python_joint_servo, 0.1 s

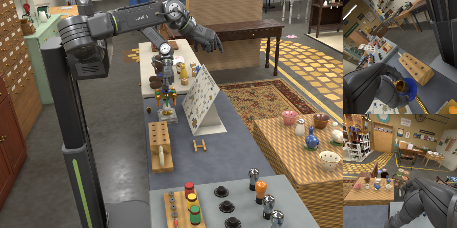R joints 3 113 9 111 101 -49 64, 502 -359 624, 21 44 -87, 90 -44 0, 53, tips 12 -5 104, 12 84 105, 5 37 62, -8 34 55, -18 33 50. L joints 88 65 -124 110 117 -39 -75, 376 225 256, 0 3 -100, 10 99 3, 35, tips 12 -15 104, 20 -63 106, 5 -63 105, -9 -34 55, -18 -33 50. Torso joints 921. Base. Camera 286 -1462 961, 6 89 -46, 99 -10 -7
right.servo_j([0.058, 1.967, 0.157, 1.936, 1.756, -0.857, 1.114])
right.gripper.move(0.053)
right.move_thumb(0.012, -0.005, 0.104)
right.move_index(0.012, 0.084, 0.105)
right.move_middle(0.005, 0.037, 0.062)
right.move_ring(-0.008, 0.034, 0.055)
right.move_little(-0.018, 0.033, 0.050)
left.servo_j([1.542, 1.142, -2.167, 1.926, 2.047, -0.683, -1.314])
left.gripper.move(0.035)
left.move_thumb(0.012, -0.015, 0.104)
left.move_index(0.020, -0.063, 0.106)
left.move_middle(0.005, -0.063, 0.105)
left.move_ring(-0.009, -0.034, 0.055)
left.move_little(-0.018, -0.033, 0.050)
torso.move(0.921)
base.move(0.000, 0.000, 0.000)

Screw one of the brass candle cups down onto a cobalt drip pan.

right.servo_j([0.055, 1.970, 0.160, 1.934, 1.758, -0.857, 1.114])
right.move_index(0.012, 0.083, 0.105)
right.move_middle(0.005, 0.037, 0.061)
right.move_little(-0.018, 0.033, 0.049)
left.servo_j([1.517, 1.280, -2.188, 2.117, 1.390, -0.399, -0.326])
left.move_middle(0.005, -0.062, 0.105)
left.move_ring(-0.009, -0.034, 0.056)
